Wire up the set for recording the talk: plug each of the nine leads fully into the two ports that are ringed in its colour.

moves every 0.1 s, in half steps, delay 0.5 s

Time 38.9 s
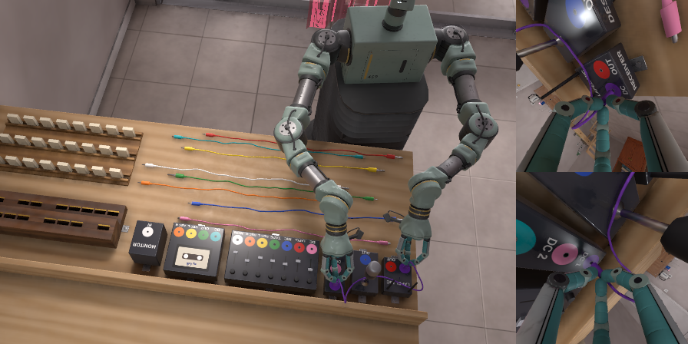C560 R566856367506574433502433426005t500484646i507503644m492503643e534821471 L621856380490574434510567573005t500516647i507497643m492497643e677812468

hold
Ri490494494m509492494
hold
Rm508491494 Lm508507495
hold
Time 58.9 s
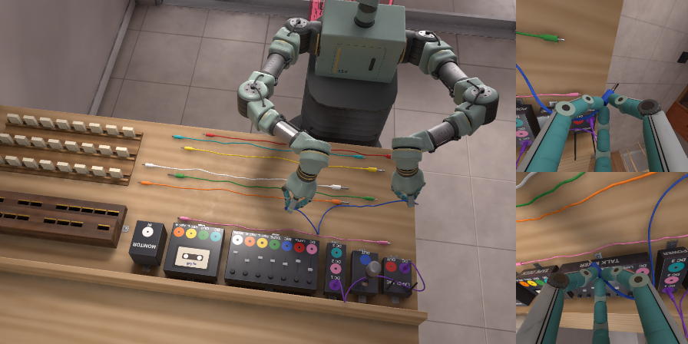C560 R534843419479595478561495421005t500485646i509502644m492501643e505797488 L623837422525595484585486551008t500520647i508498643m492498643e667781471

R653466444459536462500 L536430501472468541500
R631482424465532467500 L534432502473468543500
R584514406475522477500 L534432502473468543500
R541546402 L533434501473468540500
R507574418492506494500 L527440501475470537500
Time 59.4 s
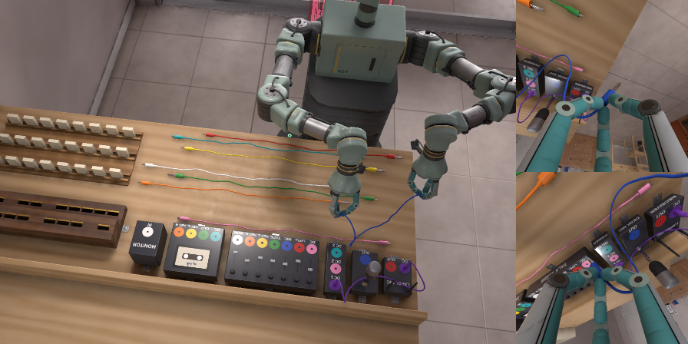C560 R572833409496587452527454415005t500485646i509502644m492502643e519794483 L630823421501595468569523569008t500520647i508498643m492498643e686778478

R493590442 L522446502479474532500
R488592467 L517454504481480526500
R490584484 L515464504486484520500
R494558495 L510478503
L506488502495496506500
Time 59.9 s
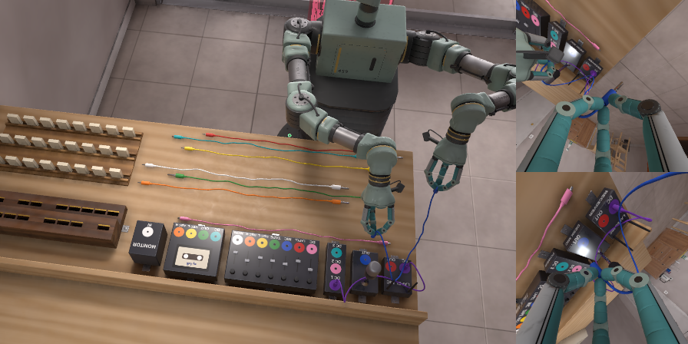C560 R593834393501577436503436423005t500485646i509502644m492502643e540798479 L637810420484585450542552574008t500520647i507498643m492498643e701779486

L500494503
L497496503
hold
hold
hold
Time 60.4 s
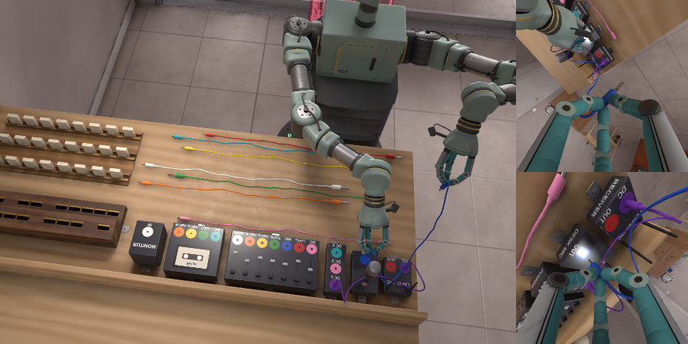C560 R592849386501576435502435424005t500485646i509502644m492501643e545809478 L640802420478577439524564573008t500520647i507498643m492498643e708780492

hold
R493496505 L495496503
hold
hold
L496498502
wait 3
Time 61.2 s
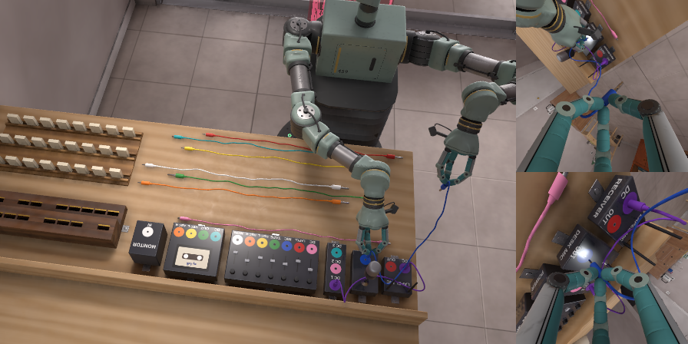C560 R592850386501576435502435424005t500485646i509502644m492501643e545810478 L640802420478576439524565572008t500520647i507498643m492498643e709780492

R501508506498498499500 L497496503
R501518508496498499500
R499522507
R499518504
R496510499498500499500
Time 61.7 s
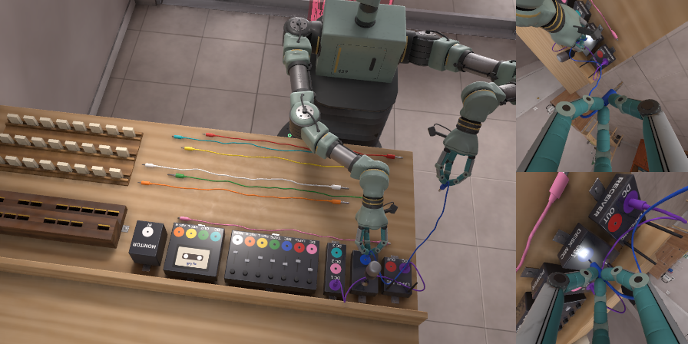C560 R591850386501576435502435424005t500485646i509502644m492501643e544810478 L640802419478576439524565572008t500520647i507498643m492498643e708780492

R496506499
R496504502
R498506506
hold
hold
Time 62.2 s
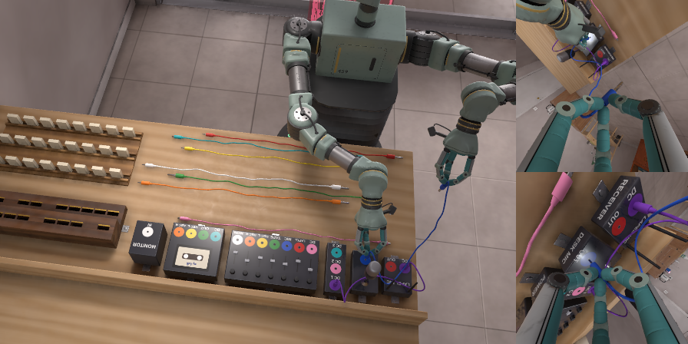C560 R591854387502575434503434425005t500485646i509502644m492501643e543812478 L640802419478576439524565572008t500520647i507498643m492498643e708780492

hold
hold
hold
R501504506
R499510507
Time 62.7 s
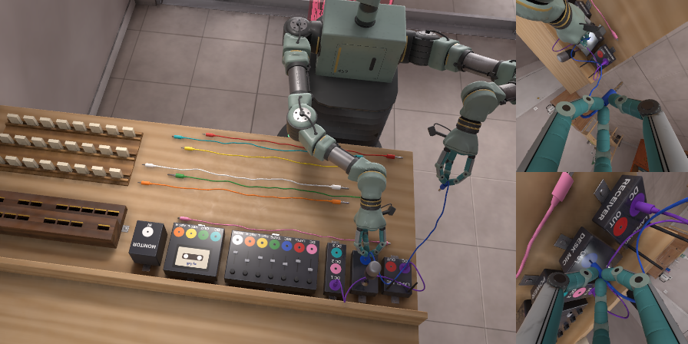C560 R591855387502575434503434425006t500485646i509503644m492503644e542813478 L640802420478576439524565572008t500520647i507498643m492498643e708780492

R499518507
R497522507
R498524506
R497526507t500499501
R499528507
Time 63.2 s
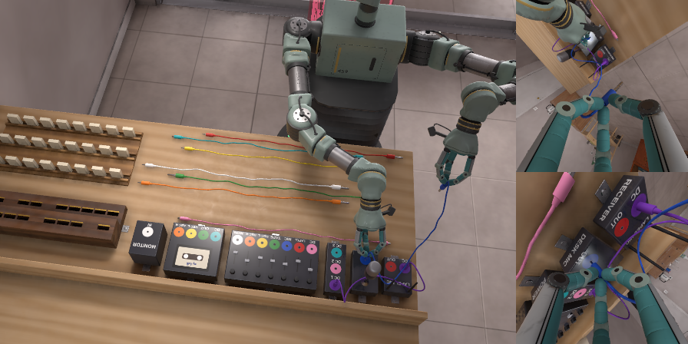C560 R591855387502575434503434425006t500485646i509503644m492503644e542814478 L640802420478576439524565572008t500520647i507498643m492498643e708780492

R498532506i490495495m510494494
R498530506
hold
Ri491494495m511493494
hold
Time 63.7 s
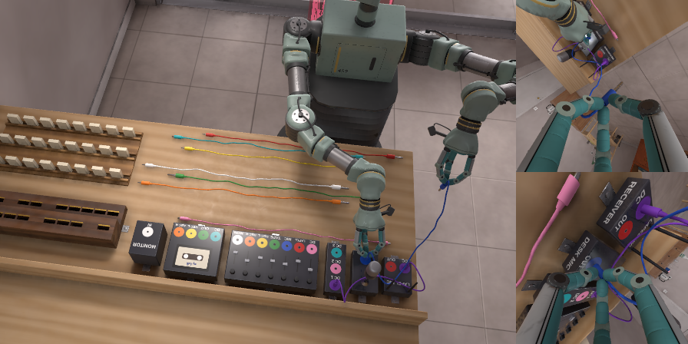C560 R591857387502574433502433426008t500485646i509506645m492506644e541815478 L640802420478576439524565572008t500520647i507498643m492498643e708780492

hold
R498504499t500497500i509501502m491501502 L487500500
R498492496i510502502m489501502 L476502498
R498484499i511501503m488501503 L460504498
R498470506 L450502498
R497454526i500501500m500501500e484470500 L440502501e474492481
R491442539502498501500i497500500m503500500 L432502501e452492467
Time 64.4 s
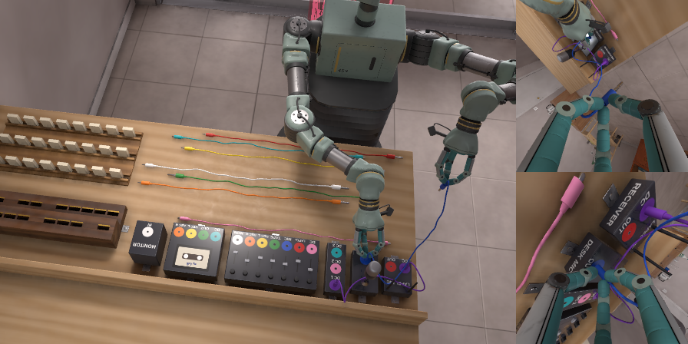C560 R591859388502574433502433426010t500484647i509508645m492508645e541817478 L640802420478576439524565572008t500520647i507498643m492498643e708781491

R464436551508490509500i497500499 L426506499
R433438554519478518500 L421508495
R395454554531464528500 L417508494
R368470552541454536500 L414508495
R350484548544448541500 L414510495
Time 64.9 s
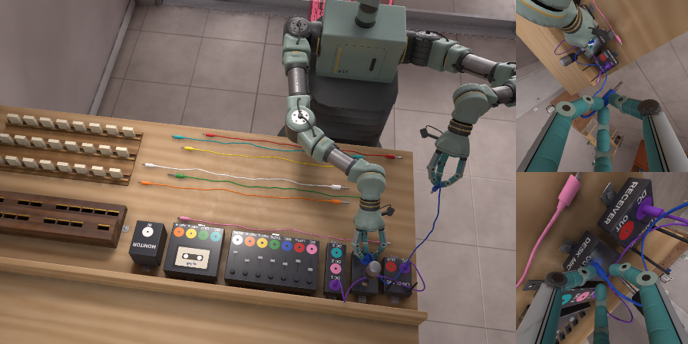C560 R591857388502575434503434425025t500481647i519510647m480510647e541815478 L633803419478576439524565572008t500520647i507498643m492498643e704779489

R344492549547444543500 L416510496
R344494546547444543500 L416510496
R344494546547444543500 L416508496
R344496546547444543500 L414508498
R346496547549444545500 L416508496
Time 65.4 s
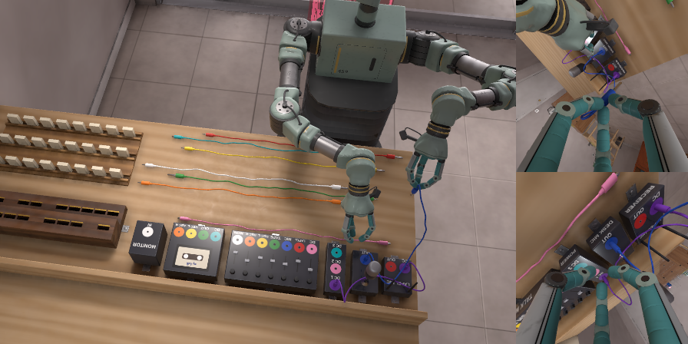C560 R578847398502583444521445419022t500481647i516510646m483509647e527806480 L618805418478576439524565572007t500520647i507498643m492498643e693776483

R346496547549444545500 L417508497
R347498549549446545500 L421508495
R347498549546446545500 L428508496
R350498548546446545500 L434508498
R354498546544448544500 L443506497
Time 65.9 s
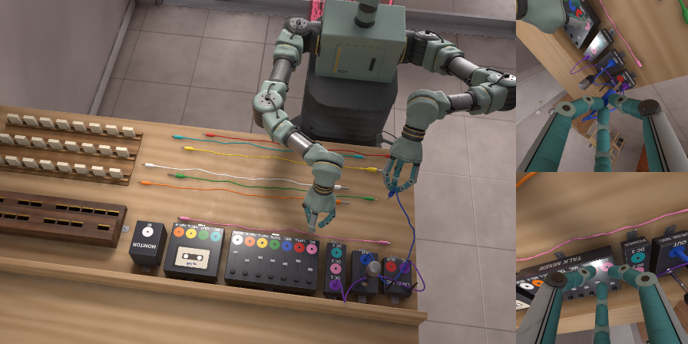C560 R548847408492596472562483424021t500481647i516510646m484509647e516802483 L602807417478576439524565572007t500520647i507498643m492498643e680774477

R364498544544450541500 L452504499
R384498538536458535500 L462502500
R411498531530468527500 L470500499
R445496520517480517500 L480500502
hold
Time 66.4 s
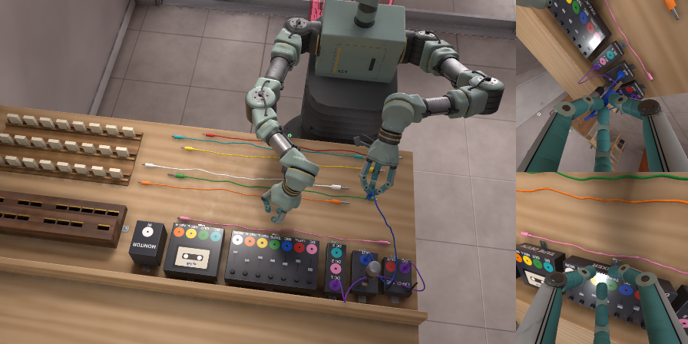C560 R518847418469595496585525453021t500481647i516510646m484509647e510801485 L587810416478576439524565572007t500520647i507498643m492498643e666774474

R492496507
hold
hold
hold
hold
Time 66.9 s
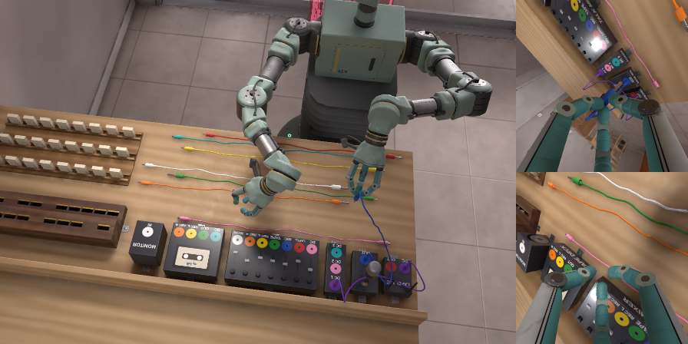C560 R496847424450586507585550485021t500481647i516510646m484509647e504802488 L579811415478576439524565572007t500520647i507498643m492498643e658774473

R505498504 L503496503
R506498505 L506496502
hold
R505496504
hold
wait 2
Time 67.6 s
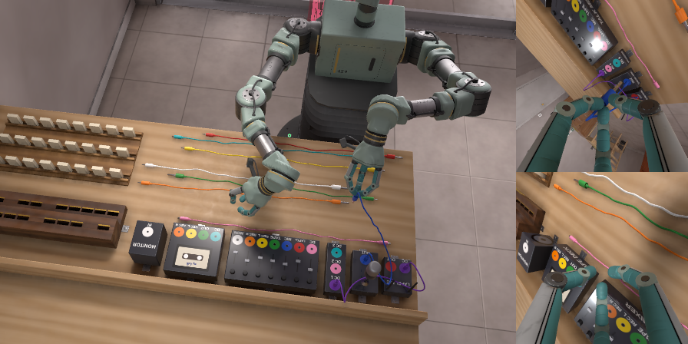C560 R494847425448585507584553488021t500481647i516510646m484509647e503803488 L578811415478576439524565572007t500520647i507498643m492498643e658774473

B500497500
B500488500
B500473500
B499458501
B499446501
B499439500
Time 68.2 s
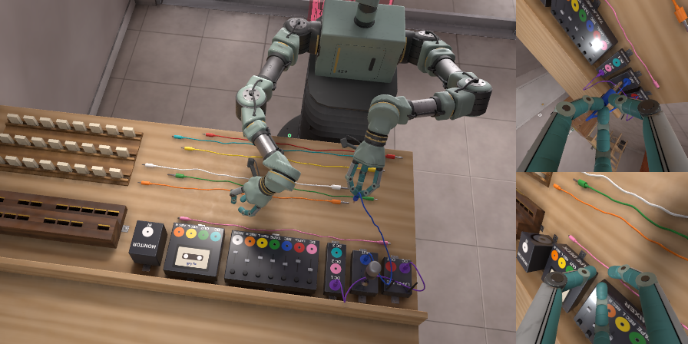C560 R494847425448585507584553488021t500481647i516510646m484509647e503802488 L579811415478576439524565572007t500520647i507498643m492498643e659774473

B499437500
L504498501500498500500 B499440500
B499448501
B499460500
B500475500
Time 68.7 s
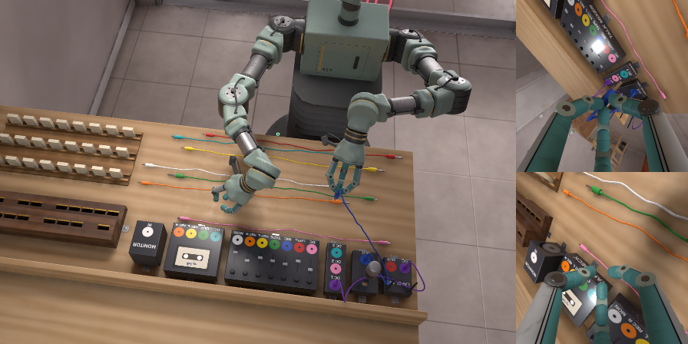C560 R477847428448585507584553488021t500481647i516510646m484509647e489803490 L561811418478576439524565572007t500520647i507498643m492498643e644774475

hold
hold
hold
hold
R494500508500500500500
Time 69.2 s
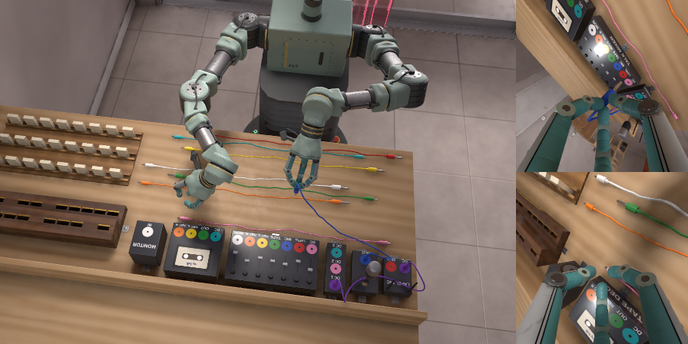C560 R451847432448585507585552488021t500481647i516510646m484509647e462802494 L535811422479576439523565572007t500520647i507498643m492498643e617774479

L492496504
R499498504
hold
hold
hold
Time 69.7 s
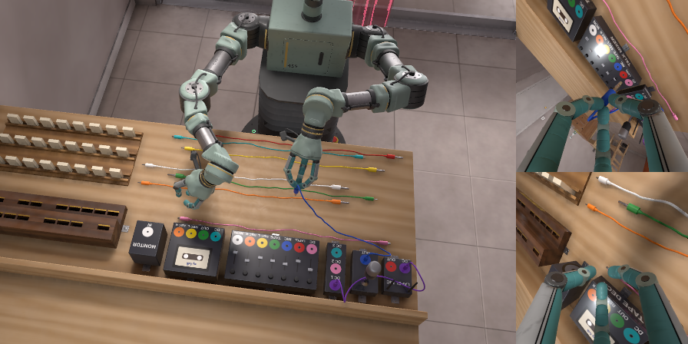C560 R451846431448585507584553488021t500481647i516510646m484509647e460802494 L536811422478576439523565573007t500520647i507498643m492498643e614774479

hold
hold
L499524486
L498550465
L494574431500502500500
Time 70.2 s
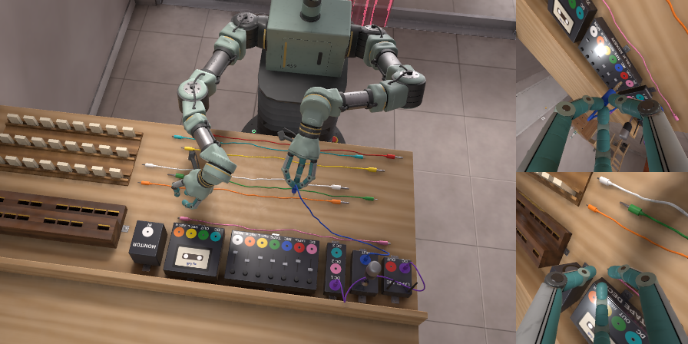C560 R450847431448585507584553489021t500481647i516510646m484509647e459803495 L535811422478576439523565573007t500520647i507498643m492498643e614774479

L490584407
L489586393
L489586399
L492588421
L496592448
L500590472
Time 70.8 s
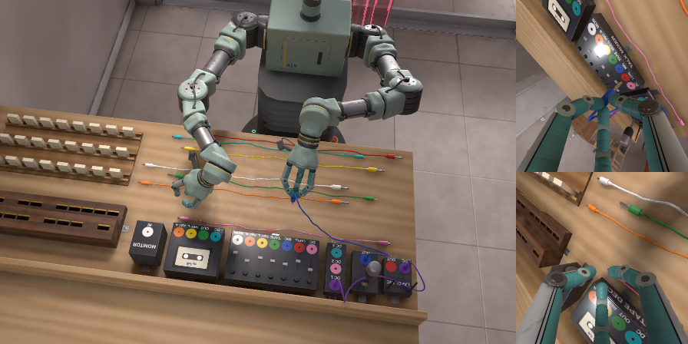C560 R450847432448585507584553489021t500481647i516510646m484509647e459803495 L534818416478576439523565573007t500520647i507498643m492498643e613778477

L500580487
L501554496
L500528500
hold
hold
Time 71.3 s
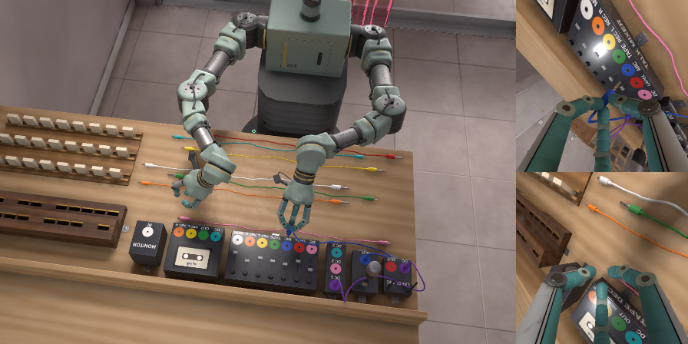C560 R450847431448585507584553489021t500481647i516510646m484509647e459802495 L531836399478576439524564573007t500520647i507498643m492498643e604794472

hold
L503508503503500500500
L504516501504498498500
L503522503
L503520503
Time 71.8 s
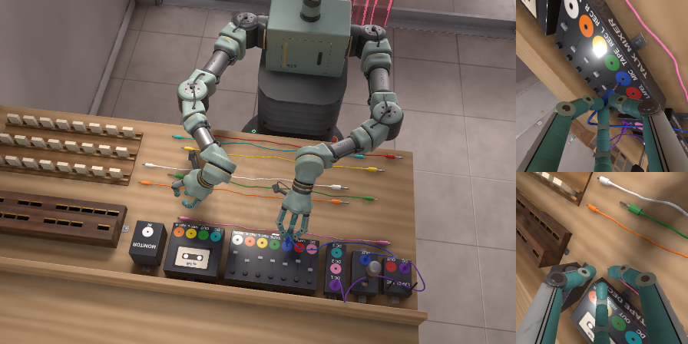C560 R450847431448585507584553489021t500481647i516510646m484509647e459802495 L531845397478576439524565572007t500520647i507498643m492498643e604801471

L502516504
L502512504
hold
L502502504
hold
hold
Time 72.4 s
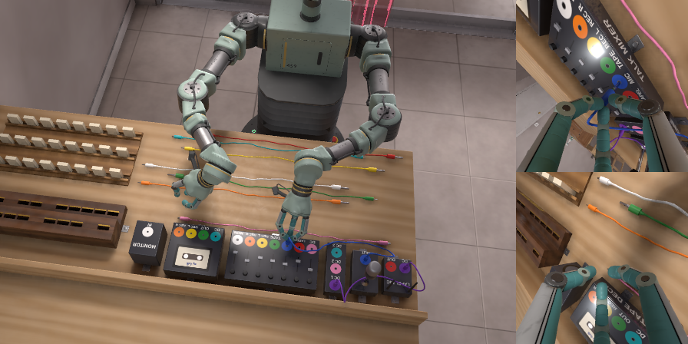C560 R450847431448585507584553489021t500481647i516510646m484509647e459802495 L531848397479577440524563574007t500520647i507498643m492498643e603802471

L503504503
L503510503
L503516503
L502520504
L502526504
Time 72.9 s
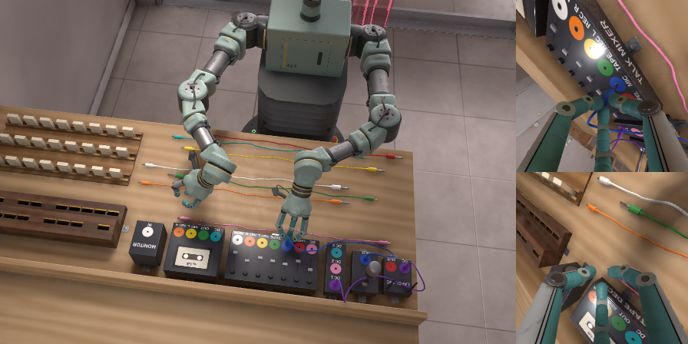C560 R450847431448585507584553489021t500481647i516510646m484509647e459802495 L531850397479577440524563574007t500520647i507498643m492498643e603804471

L503530503
L503530503
L503530503
L503534503
L503538503e497518500
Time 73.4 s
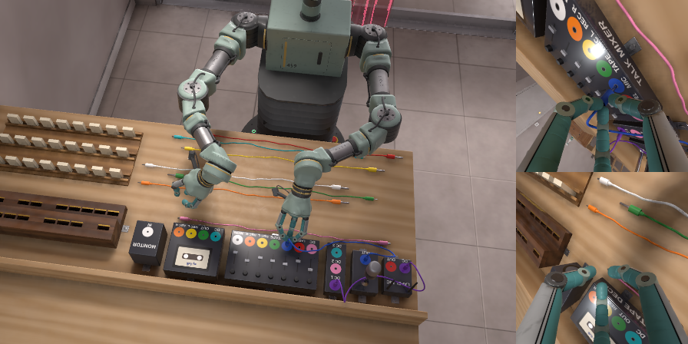C560 R450847432448585507584553489021t500481647i516510646m484509647e459802495 L531851398479577440524564573008t500520647i507497643m492497643e604804471

L503538503m508503496
L503536503
hold
hold
hold
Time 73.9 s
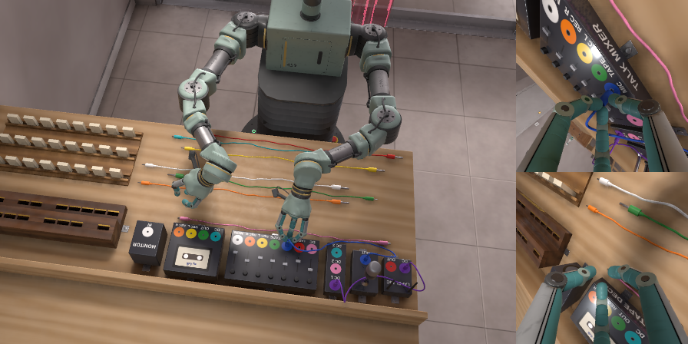C560 R450847432448585507584553489021t500481647i516510646m484509647e460803494 L531855398479577439523564573008t500520647i507496643m492496643e604807470

hold
L503530500
L504532501
L503536503
L504536501
L504536501
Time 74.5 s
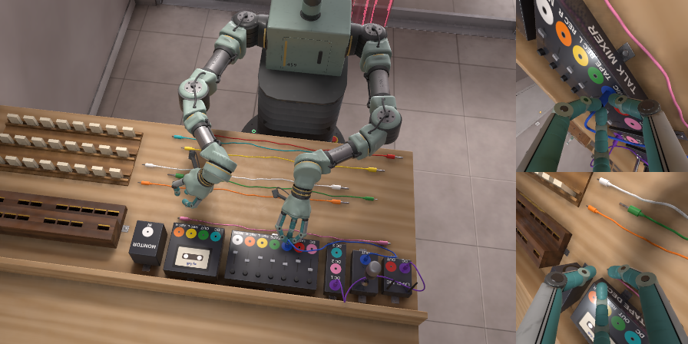C560 R450846432448585507584553489021t500481647i516510646m484509647e460803494 L531856399478576439523565572010t500520647i507494643m492494643e604807470

hold
hold
hold
L504538501
L503540503
L503542503
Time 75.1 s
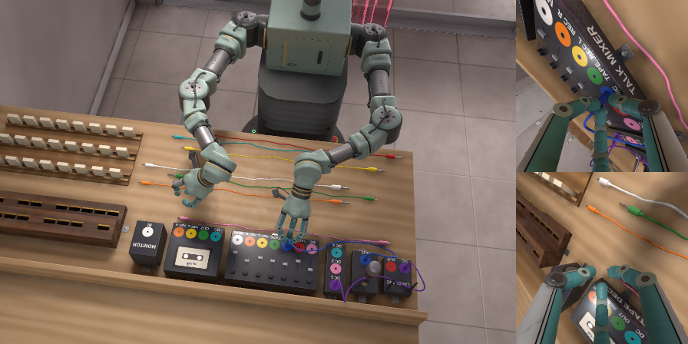C560 R450846432448585507584553489021t500481647i516510646m484509647e460803494 L532857399478576438523565572011t500520647i507492644m492492643e605808470

L503544503
hold
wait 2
L504544501
L506546502
L506548502
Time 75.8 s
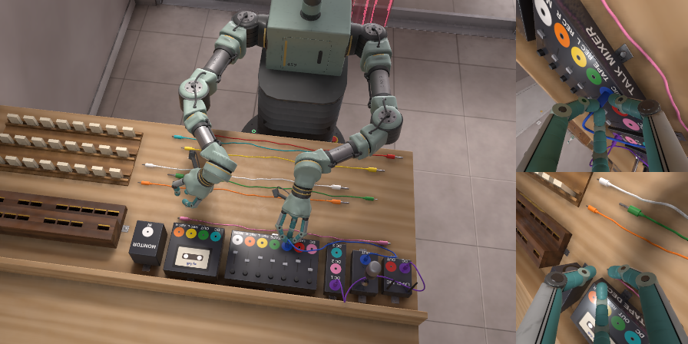C560 R450846432448585507584553489021t500481647i516510646m484509647e460803494 L532857400478575438523566572013t500520647i507491644m492491644e605808470

L506550502
hold
hold
hold
R504502498 L502526494t500499500i507500503m493501503
R510504498 L500506490i509500503m491501503
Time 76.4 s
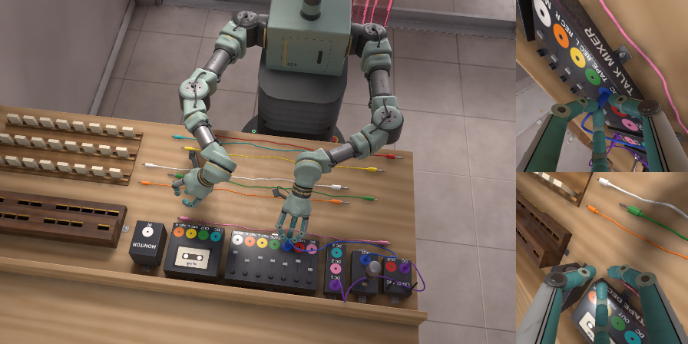C560 R450846432448585507584553488021t500481647i516510646m484509647e460803494 L532857400478575438523566571015t500520647i507489644m492489644e606808470

R514508499 L502492488i509501503m490502503
R517506501 L502470494i506504501m493503502
R519502505 L506458512i505505500m498502500
R521500506 L510450529i500502499m501501499
R522504505 L518438538501504496500i497500499m503500499
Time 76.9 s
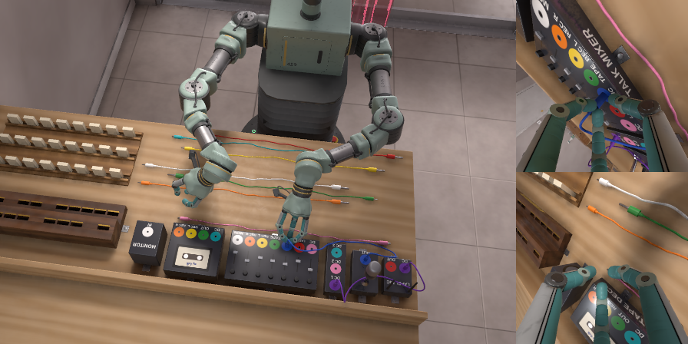C560 R451846432448585507584553488021t500481647i516510646m484509647e460803494 L532859400478576438523565572020t500519646i512486646m489487646e606808470

R524508502 L530430540505510491500
R527510501 L546446535514522480500
R527510501 L564470523521534468500
R529510503 L575496515527546457500
R530510501 L582508510531550453500
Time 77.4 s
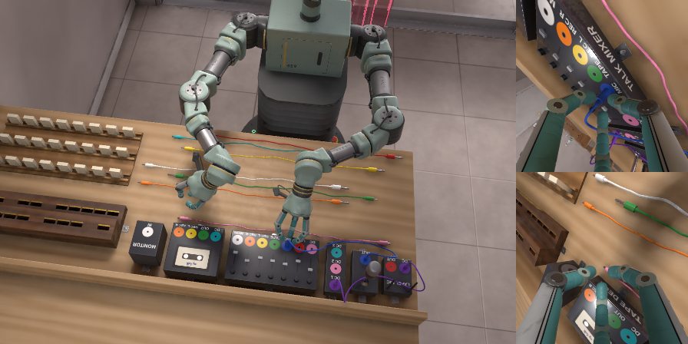C560 R453848431448585507584553489021t500481647i516510646m484509647e460803494 L533854401479577440524564573024t500518647i519492647m482491647e606805470

R530512501 L582512510532552451500
R530512501 L582512510532552451500
R529510503 L581514509533554450500
R526510503 L581514509533554450500
R526508503 L581516509533554450500
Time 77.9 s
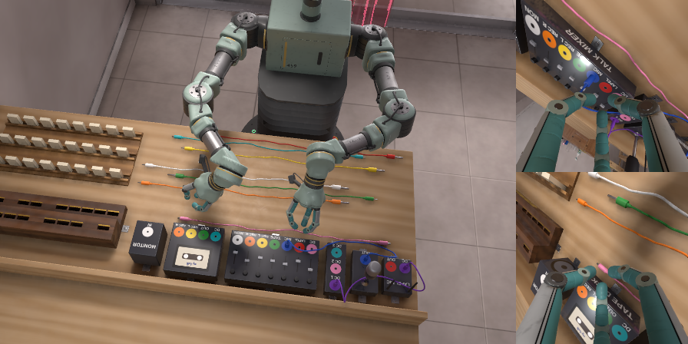C560 R458850431448585507584553489021t500481647i516510646m484509647e463804493 L541847405483585450543553573022t500518647i517491647m484491647e612798472

R524508502 L582516510530552450500
R522508502 L582516510530552450500
R522506502 L581516511530552450500
R519506502 L581516511532552451500
R516504503 L581516511532552451500
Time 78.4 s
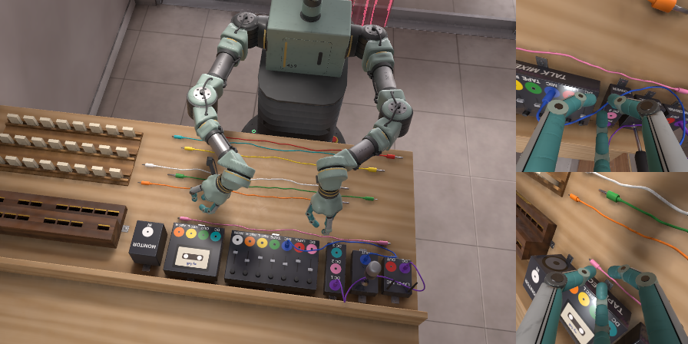C560 R464853430448585507584553489021t500481647i516510646m484509647e466805491 L559850407502597474582513556021t500518647i517491647m484491647e610798472

R516504503 L576516511531550453500
R513504503 L571514511528546456500
R513502503 L559512509523538462500
R510502503 L546508509517530470500
L529504508509518482500
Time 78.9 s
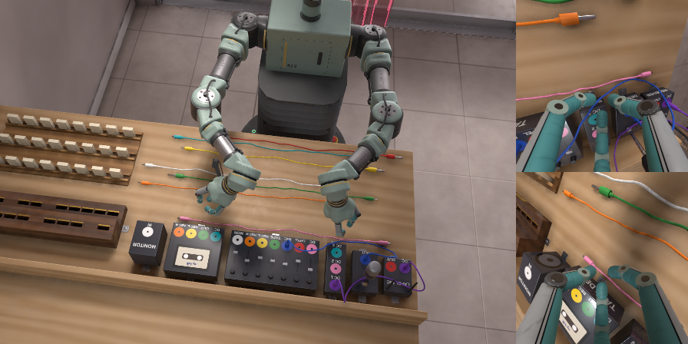C560 R468855430448585507584553489021t500481647i516510646m484509647e469806490 L576854408528595489594475523021t500518647i517491647m484491647e604800471

L515500507505510491500
L506498505
hold
hold
hold
